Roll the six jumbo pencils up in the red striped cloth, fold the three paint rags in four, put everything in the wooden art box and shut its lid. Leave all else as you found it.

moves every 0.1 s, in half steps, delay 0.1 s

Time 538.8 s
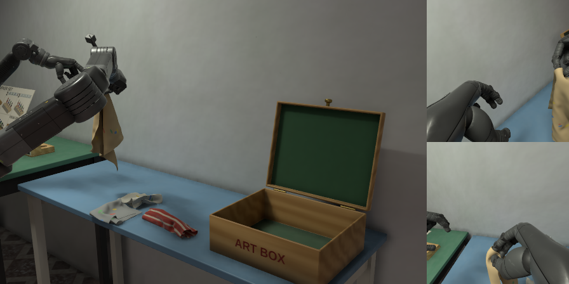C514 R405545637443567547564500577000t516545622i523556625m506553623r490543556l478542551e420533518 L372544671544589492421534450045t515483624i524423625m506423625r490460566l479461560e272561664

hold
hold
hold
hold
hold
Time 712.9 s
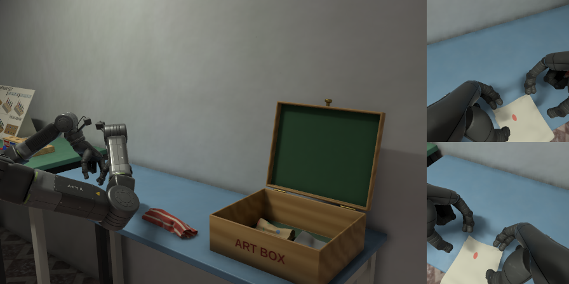C514 R406624620449586503557531576043t514518624i524576625m506576625r490540566l479539560e435612531 L389623638509583445436462433041t515481624i524425625m506425625r490460566l478461560e300614642

R467484477519504472500t501498500i500503500m500502500 L481480508512498499500
R469488476519504472500t500498500m500502500 L481480508512500499500
R469490476518502474500t500497500i500502500m500502500 L481480508512500499500t500501500i500499500m500499500
R470496478519502475500t500498500m500502500 L481482508510500500500
R468498479519502475500t500498500i500502500m500502500 L481482508510498500500t500501500
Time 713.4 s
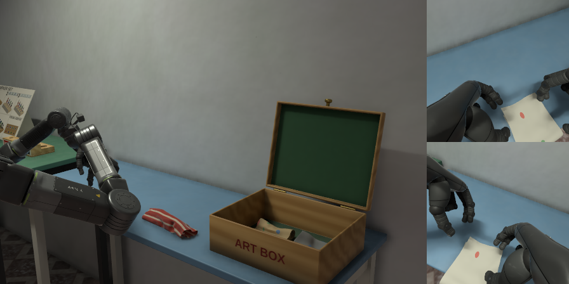C514 R399621615470593519563504578050t515514624i524579625m506579625r490540566l479539560e436613527 L385619640510588453437470429042t515482624i524424625m506424625r490460566l478461560e297612644

R470502481519502475500 L481482508513500500500
R470504481519502475500t500498500i500502500m500502500 L479482506513500500500t500501500i500499500m500499500
R472508481520502477500 L479482506512500499500
R472510481522502476500t500498500i500502500m500502500 L482482506510498500500t500502500i500498500m500499500
R474512480520502474500e491518492 L482482506510500500500i500499500m500499500
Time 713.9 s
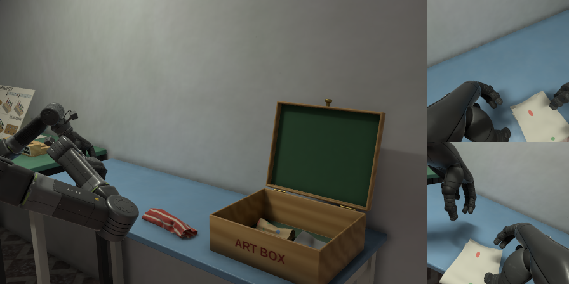C514 R393622612488593534563480575054t515512624i524581625m506582625r490540566l479539560e435616526 L380616643511592462437476426044t515483624i524423625m506423625r490460566l478461560e294610646

R472514481520502474500t500498500i500502500m500502500e489518496 L482480506511500501500t500502500i500498500m500498500
R474512482522504476500m500501500e488520497 L479480506513500500500
R474512482520502477500t500498500i500502500m500502500 L481482505512500499500t500502500i500498500m500498500
R472512481520502477500m500501500 L479482506512502499500
R475516481520502474500t500498500i500502500m500502500 L481482505510502500500t500502500i500498500m500498500
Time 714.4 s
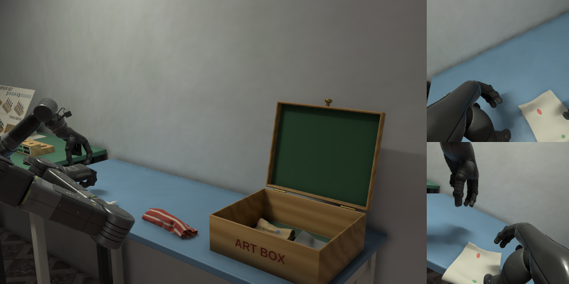C514 R387625608510584552557452567059t515510624i524584625m507584625r490540566l479539560e431623524 L375612645511595472437485424050t515485624i524421625m506421625r490460566l478461560e290607647

R476520486520502474500 L481480505511500501500
R480524488522502476500t500498500 L482480506511500501500t500502500i500498500m500498500
R483528491523504477500e485522491 L482480506513502500500e483484508
R485534494523504477500i500501500m500501500 L481482505512502499500t500502500i500498500m500498500e481486508
R486540498523504477500 L481482505510500500500
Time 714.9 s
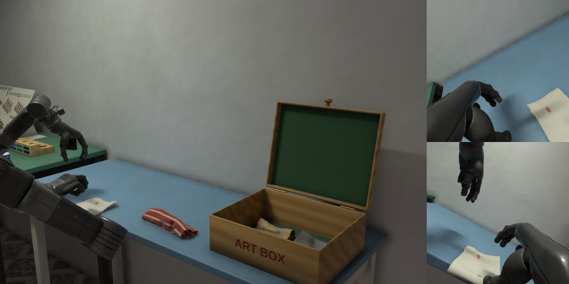C514 R383631605528569566546429554063t515508624i524585625m507586625r490540566l479539560e426629522 L371607647511598481436492423054t514488624i524418625m506418625r490460566l478461560e286604649

R489544499522502480500t500499500i500501500m500501500 L481482505510500500500t501502500i500498500m500498500
R493542501522502480500 L484482505510500500500e484484505
R494538499519502482500i500501500m500501500 L484484502510502500500t500502500e479480506
R496528501515500486500 L488488501i500499500m500499500
R496520501508500491500 L491492502506500501500t500501500
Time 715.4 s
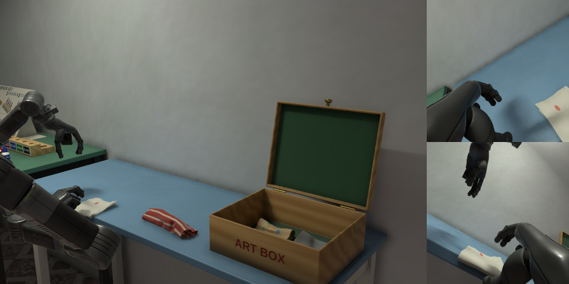C514 R381641606540550577533414539065t515507624i524587625m507587625r490540566l479539560e422634520 L366604649511599490436499423059t515490624i524416625m506416625r490460566l478461560e282600650

R497508500
R499502498502500499500
hold
hold
hold
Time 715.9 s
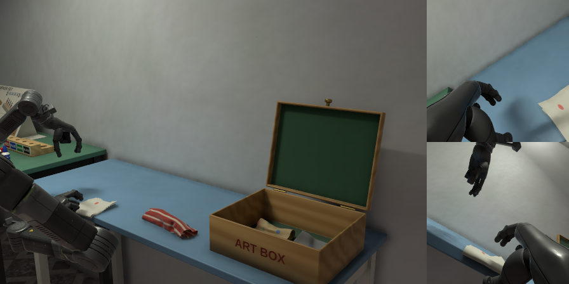C514 R381643606541547578530412537065t515507624i524587625m507587625r490540566l479539560e422635520 L366603650510599491436500423060t515491624i524416625m506416625r490460566l478461560e281600650

hold
hold
L502496496
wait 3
R502500499502500499500
R503504500503502498500
R505510504505502496500
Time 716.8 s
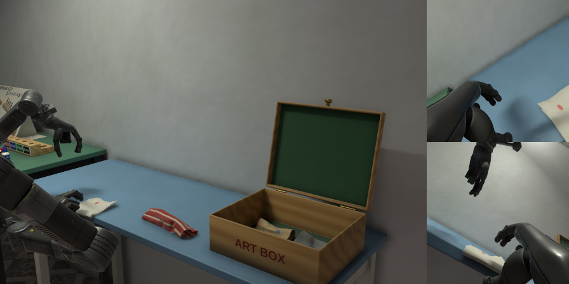C514 R381643606542546578530412536065t515507624i524587625m507587625r490540566l479539560e422635520 L366603649510599491436500423060t515491624i524416625m506416625r490460566l478461560e282600650

R508512507505500496500
R509510508503500498500
R510510510e503494508
R510508510498500501500
R510508510
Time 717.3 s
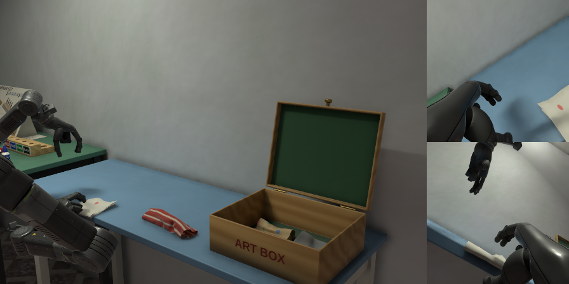C514 R383646608543543579528410534065t515507624i524587625m507587625r490540566l479539560e422634521 L366603649510599491436500423060t515491624i524416625m506416625r490460566l478461560e282600650

R510508510497500502500
R509508508
R508510507
R506512505498500501500
R502514503
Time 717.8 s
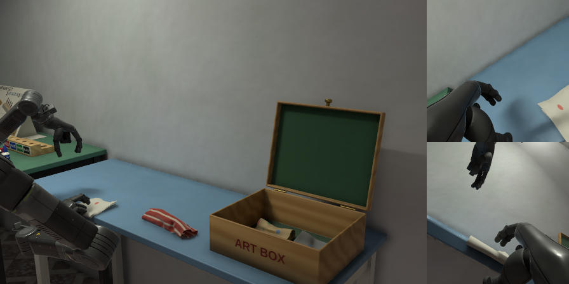C514 R385648611543545578530411535065t515507624i524587625m507587625r490540566l479539560e422634521 L366603649510599491436500423060t515491624i524416625m506416625r490460566l478461560e282600650

R500514500
R499516498
R500514497
R500510497
R499506498
